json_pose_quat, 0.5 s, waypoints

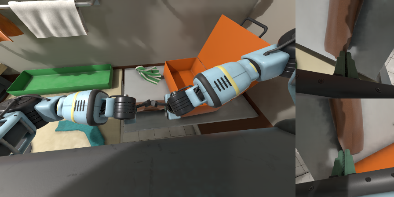R 415 -136 824, 38 0 -92, 92 4 38, 3. L 411 54 824, 37 1 -93, -93 -3 -37, 2. Base. Head -6 57. Camera 179 -7 1308, 54 -5 -84, -10 -99 0
{"right": {"position": [0.415, -0.136, 0.824], "rotation": [0.141, 0.680, 0.706, 0.136], "gripper": 0.003}, "left": {"position": [0.411, 0.054, 0.824], "rotation": [0.135, -0.705, 0.683, -0.132], "gripper": 0.002}, "base": [0.000, 0.000, 0.000], "head": [-0.101, 0.999]}

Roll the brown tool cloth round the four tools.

{"right": {"position": [0.403, -0.136, 0.814], "rotation": [0.156, 0.678, 0.703, 0.149], "gripper": 0.000}, "left": {"position": [0.400, 0.054, 0.813], "rotation": [0.148, -0.703, 0.681, -0.142], "gripper": 0.000}}
